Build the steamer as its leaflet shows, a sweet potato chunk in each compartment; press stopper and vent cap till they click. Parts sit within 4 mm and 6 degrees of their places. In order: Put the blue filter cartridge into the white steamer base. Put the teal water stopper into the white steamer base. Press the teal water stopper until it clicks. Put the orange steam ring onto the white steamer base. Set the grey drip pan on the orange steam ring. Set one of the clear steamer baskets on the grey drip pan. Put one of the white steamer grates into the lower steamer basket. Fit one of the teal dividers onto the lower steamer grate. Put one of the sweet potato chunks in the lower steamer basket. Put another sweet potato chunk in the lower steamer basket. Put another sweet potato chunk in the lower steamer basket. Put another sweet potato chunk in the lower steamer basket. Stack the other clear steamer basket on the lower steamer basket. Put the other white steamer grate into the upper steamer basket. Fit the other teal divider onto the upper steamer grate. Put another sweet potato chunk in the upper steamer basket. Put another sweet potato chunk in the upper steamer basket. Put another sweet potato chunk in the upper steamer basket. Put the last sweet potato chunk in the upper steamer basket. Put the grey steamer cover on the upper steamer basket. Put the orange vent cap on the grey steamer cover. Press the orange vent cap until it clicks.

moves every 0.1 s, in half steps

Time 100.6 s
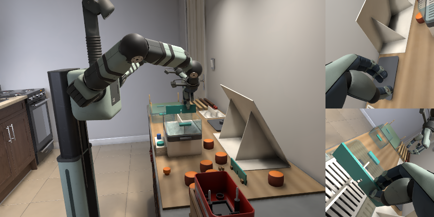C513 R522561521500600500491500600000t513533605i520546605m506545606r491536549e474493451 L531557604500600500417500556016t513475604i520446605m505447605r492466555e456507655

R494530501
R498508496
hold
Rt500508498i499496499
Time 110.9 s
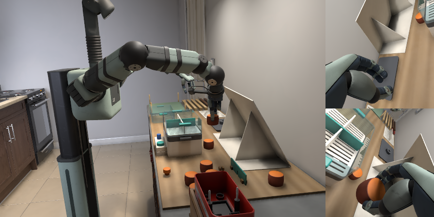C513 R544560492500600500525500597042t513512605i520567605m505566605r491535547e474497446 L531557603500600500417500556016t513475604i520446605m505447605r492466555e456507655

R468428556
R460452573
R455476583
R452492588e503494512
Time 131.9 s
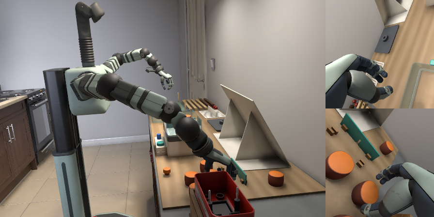C513 R538596424500600500600500510055t512506604i520573605m505573605r491534555e454523450 L501557649500600500408500540016t513475604i520446605m505447605r492466555e417507687

R497526500
hold
hold
R496498502
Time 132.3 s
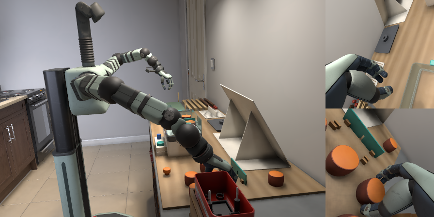C513 R538599424500600500600500510056t512505604i520574605m505573605r491534555e454525451 L501557649500600500408500540016t513475604i520446605m505447605r492466555e417507687

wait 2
Rt500502500i500498500m500498500
Rt500506500i500494500m500495500
Rm500495500
Rt500505500i500495500m500495500
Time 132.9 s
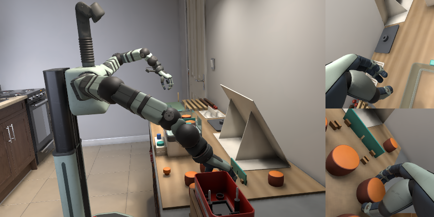C513 R538599424500600500600500510047t512509604i520569605m505569605r491534555e454525451 L501557649500600500408500540016t513475604i520446605m505447605r492466555e417507687

Rt500504500i500495500m500495500
Rt500504500m500495500
Rt500502500i500499500m500499500
Rt501507499i500498500m500499499r500500499
Rt501512499i500496500m500497499r500500497
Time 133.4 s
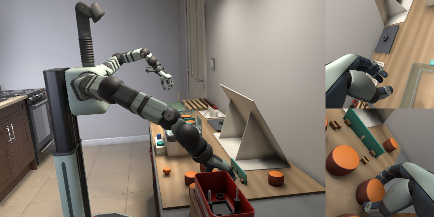C513 R537599424500600500600500510043t512511604i520567605m505566605r491534555e454525451 L501557649500600500408500540016t513475604i520446605m505447605r492466555e417507687

Rm500496499
Rt501512499i499493499m500494499
Ri499492499m500493499r500500498
Rr500500498
Rm500494499r500500498
hold
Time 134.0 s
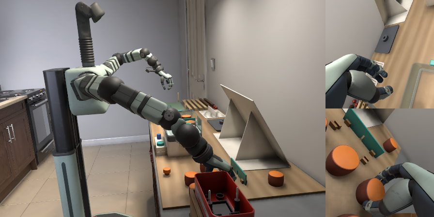C513 R538599424500600500600500510041t513512605i520566605m505566605r491534550e454525451 L501557649500600500408500540016t513475604i520446605m505447605r492466555e417507687

R497494500r500501498
R499470502
R498440503
R497414508500498500500r500501498e488466496
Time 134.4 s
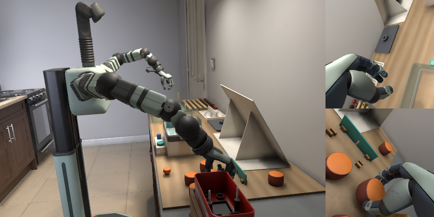C513 R537591424500600500600500510041t513512605i520566605m505565605r491535548e453521450 L501557649500600500408500540016t513475604i520446605m505447605r492466555e417507687

R493404517502496501500e488462499
R486416547502486501500e475456494
R478438575500476500500e462462488
R472452591500472500500
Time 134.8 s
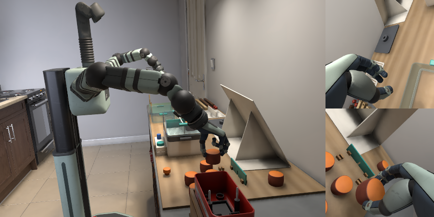C513 R534574436500600500597500522041t513512605i520566605m505565605r491535547e446513448 L501557649500600500408500540016t513475604i520446605m505447605r492466555e417507687

R470458594500470500500
R471462595500468500500
R470462597501468498500
R470462597501470498500
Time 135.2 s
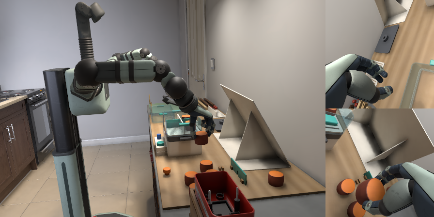C513 R527566457501600500589499545041t513512605i520566605m505565605r491535547e439510445 L501557649500600500408500540016t513475604i520446605m505447605r492466555e417507687

R469460596500470500500
R470460594500470500500
R470460594500468500500
R470462594502468501500
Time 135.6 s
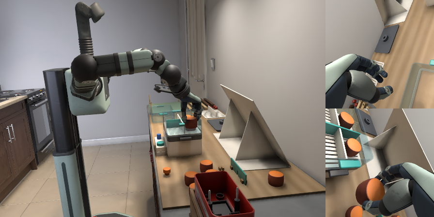C513 R521558478501600499576500565041t513512605i520566605m505565605r491535547e436506445 L501557649500600500408500540016t513475604i520446605m505447605r492466555e417507687

R470464597502470501500
R469474598500470500500
R469482598501468498500
R466492599501466498500e521486515
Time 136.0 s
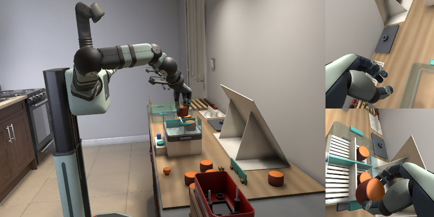C513 R514554499502600499559500581041t513512605i520566605m505565605r491535547e438501448 L501557649500600500408500540016t513475604i520446605m505447605r492466555e417507687

R466498599501468498500e528486520
R468502600500468500500e531480525
R469502598500468500500
R470508597501468498500
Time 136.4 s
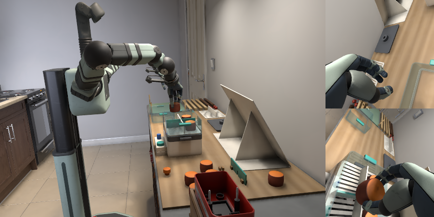C513 R507555522502600499537500593041t513512605i520566605m505565605r491535547e445496454 L501557649500600500408500540016t513475604i520446605m505447605r492466555e417507687

R472516588501470498500
R479532556501482498500
R490542525503492500500
R495528504
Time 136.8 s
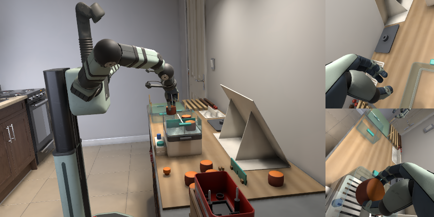C513 R503562533502600500525500597041t513512605i520566605m505565605r491535547e452495459 L501557649500600500408500540016t513475604i520446605m505447605r492466555e417507687

R497508498500500500500
hold
R498498499
hold
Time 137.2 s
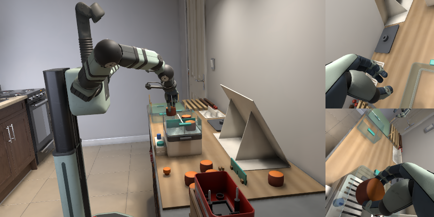C513 R503562532502600499525500597041t513512605i520566605m505565605r491535547e452495459 L501557649500600500408500540016t513475604i520446605m505447605r492466555e417507687

hold
R500500497
R501500496
hold
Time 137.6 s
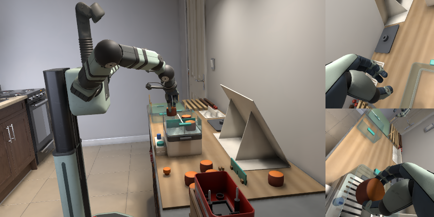C513 R504563532502600499525500597041t513512605i520566605m505565605r491535547e452496459 L501557649500600500408500540016t513475604i520446605m505447605r492466555e417507687

hold
hold
R494512501
R493528503497500500500
R494534501
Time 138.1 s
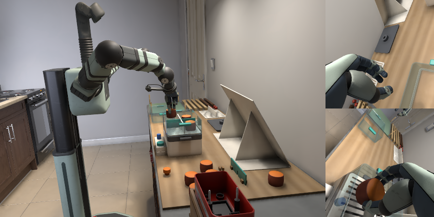C513 R503566532502600499525501597041t513512605i520566605m505565605r491535547e453496459 L501557649500600500408500540016t513475604i520446605m505447605r492466555e417507687

R497536500
R498534499
R498528499
R497516498
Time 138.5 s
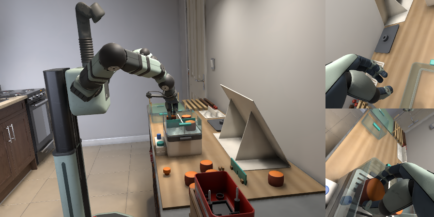C513 R503573532502600498525501597041t513512605i520566605m505565605r491535547e455499460 L501557649500600500408500540016t513475604i520446605m505447605r492466555e417507687

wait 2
R497500500
hold
Rt500506500i500497500m500498500
Rt500501500i500501500m500501500
Rt500499500
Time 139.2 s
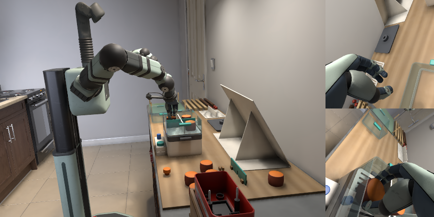C513 R503574533502600498525501597043t513511605i520567605m505566605r491535547e456499460 L501557649500600500408500540016t513475604i520446605m505447605r492466555e417507687

Ri500501500m500501500
Rt500499500i500501500m500501500
Rt500499500i500501500m500501500
Rt500497500i500503500m500503500
Ri500502500
R498484499r500499502
R498456499t500500499r500499504
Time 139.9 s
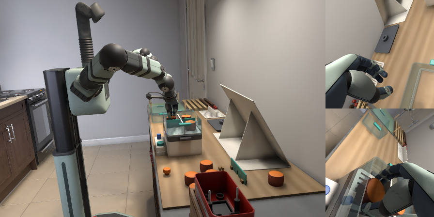C513 R503573532502600498525501597049t512508605i520570605m505570605r491535547e455499460 L501557649500600500408500540016t513475604i520446605m505447605r492466555e417507687

R501440481500504500500t500501500r500498505e476490485
R504442449500514500500r500499505e461500472
R507460421500522500500r500500504
R510480404502524501500r500500503
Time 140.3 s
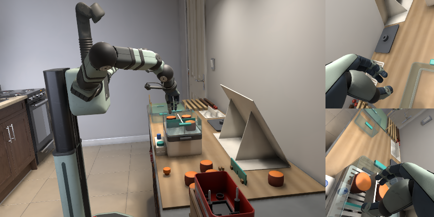C513 R505562523502600498534501594049t513508605i520570605m505570605r491533553e447498454 L501557649500600500408500540016t513475604i520446605m505447605r492466555e417508687

R513492399502526501500
R513498399500528500500r500500501
R513498399500528500500
R513498399499528502500
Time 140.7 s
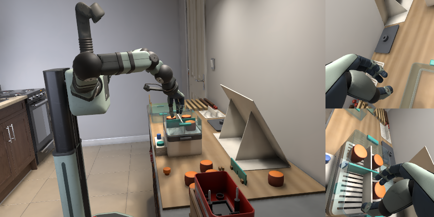C513 R508560500502600500553499585049t513509605i520570605m505570605r491534555e437506446 L501557649500600500408500540016t513475604i520446605m505447605r492466555e417507687

R510504399499528502500e478542479
R512514400498528499500e482550480
R511526402499526502500e489548485
R511536405499526502500e488536489
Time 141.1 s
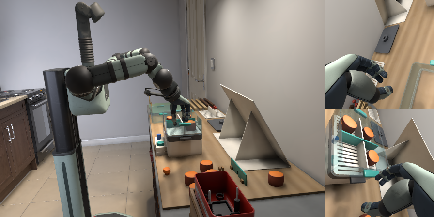C513 R512563478501600500569500572049t513509605i520570605m505570605r491534555e432516441 L501557649500600500408500540016t513475604i520446605m505447605r492466555e417507687

R510542407499526502500
R511542409498526499500
R510544411498526499500
R510544411500524500500
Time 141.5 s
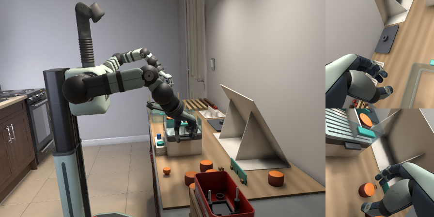C513 R515573458501600500582500557049t513509605i520570605m505570605r491534555e430522440 L501557649500600500408500540016t513475604i520446605m505447605r492466555e417507687

R511544409499524502500
R511542409498524499500
R510544411498526499500
R508544413500526500500
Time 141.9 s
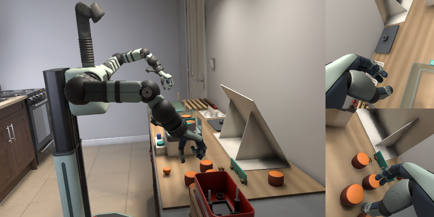C513 R518583437500600500592500540049t513509605i520570605m505570605r491534555e432522440 L501557649500600500408500540016t513475604i520446605m505447605r492466555e417507687

R507536421500522500500
R505528437498518499500
R503516461498512499500
hold
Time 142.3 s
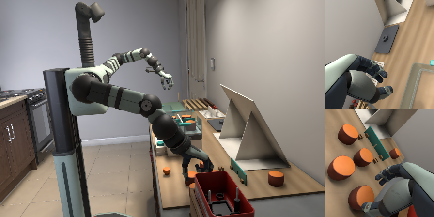C513 R520590423500600500596500527049t513509605i520570605m505570605r491534555e437522442 L501557649500600500408500540016t513475604i520446605m505447605r492466555e417507687

hold
R496498502
hold
R497508500t500496500i500503500m500504500
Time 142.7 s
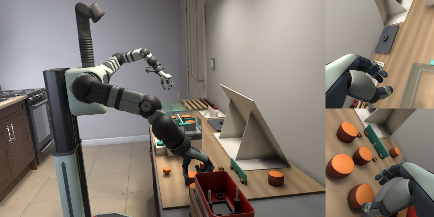C513 R520590423500600500596500527049t513509605i520570605m505570605r491534555e437522442 L501557649500600500408500540016t513475604i520446605m505447605r492466555e417507687

R496526499
R494536498
R494536498
R494526501
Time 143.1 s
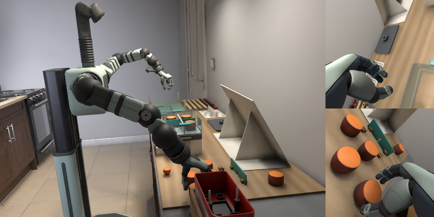C513 R520598422500600500596500527055t512505605i520573605m505574605r491534555e438524442 L501557649500600500408500540016t513475604i520446605m505447605r492466555e417507687

R496510502
hold
hold
R499498502
Ri500498500m500498500
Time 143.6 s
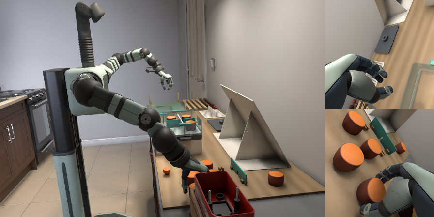C513 R520599422500600500596500527056t512505605i520573605m505574605r491534555e438525442 L501557649500600500408500540016t513475604i520446605m505447605r492466555e417507687

Rt500504500i500495500m500495500
Rt500507500m500495500
Rt500510500i500495500m500495500
Rt500503500i500495500m500495500
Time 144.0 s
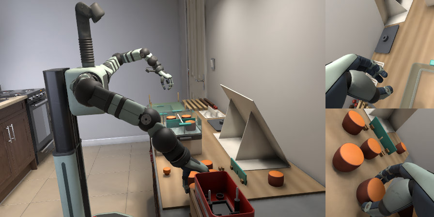C513 R520599422500600500596500527045t513511605i520568605m505568605r491534555e438525442 L501557649500600500408500540016t513475604i520446605m505447605r492466555e417507687

Rt500499500i500498500m500498500
Rt500503499m500498499
Rt501510499i499497500m500498499r500500498
Rt501513498i499496499m500496499
Rt501511499i499495499r500500497
Rt501511498i499493499m500493499
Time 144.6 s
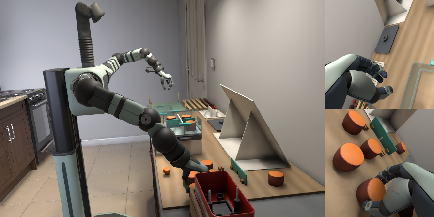C513 R520599422500600500596500527042t513513604i520567605m505567605r491534553e438525442 L501557649500600500408500540016t513475604i520446605m505447605r492466555e417507687

Rr500500498
Rt500511499r500500498
Rm500494499r500500498
hold
R498496503t500512498r500501498
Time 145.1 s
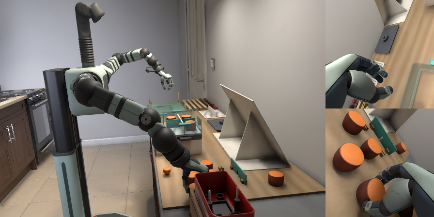C513 R520599422500600500596500527041t513512605i520566605m505566605r491534550e438525442 L501557649500600500408500540016t513475604i520446605m505447605r492466555e417507687

R497496505
hold
Rr500501498
R497496500
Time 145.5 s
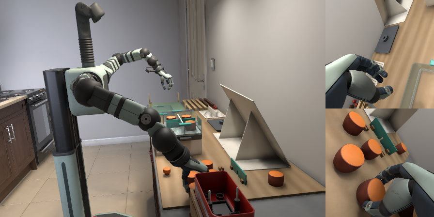C513 R520599423500600500596500527041t512512604i520566605m505566605r491535548e438525442 L501557649500600500408500540016t513475604i520446605m505447605r492466555e417507687

hold
R498482503
R498456503
R497428505
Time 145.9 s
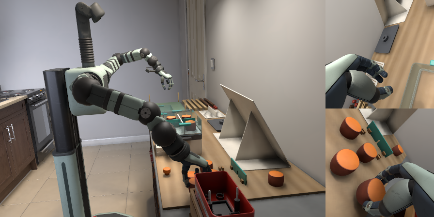C513 R520593423500600500596500527041t512512604i520566605m505566605r491535547e436523442 L501557649500600500408500540016t513475604i520446605m505447605r492466555e417507687

R497408508500498500500
R495410528500490500500
R490428562500478500500
R487446584500470500500
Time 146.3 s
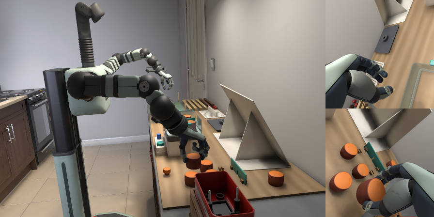C513 R518576432501600500593499538041t512512604i520566605m505566605r491535547e433519441 L501557649500600500408500540016t513475604i520446605m505447605r492466555e417507687

R485456593500468500500
R483460596500468500500e492504497
R483460596500466500500e498502499
R483462596500466500500
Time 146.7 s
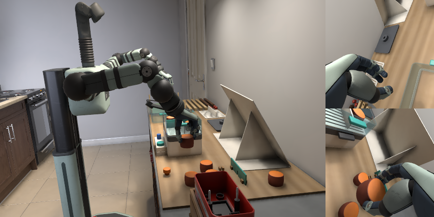C513 R515567452501600499580500560041t512512604i520566605m505566605r491535547e431519440 L501557649500600500408500540016t513475604i520446605m505447605r492466555e417507687

R485462597501466498500
R485460597501466498500
R483460596500466500500
R484462594500466500500
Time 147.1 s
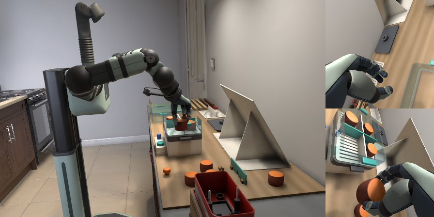C513 R511559474502600499562500579041t512512604i520566605m505566605r491535547e432514442 L501557649500600500408500540016t513475604i520446605m505447605r492466555e417507687

R484462594501466498500
R483468596501466498500
R483478599501466498500
R483494596500466500500
